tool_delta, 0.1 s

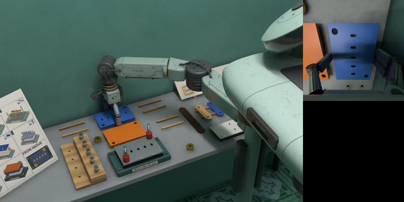R -208 978 1323, 0 100 0, -41 0 91, 110. Base. Camera 1774, -3 57 82, 100 5 0

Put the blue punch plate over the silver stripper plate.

R500500500500500500480 B500500500
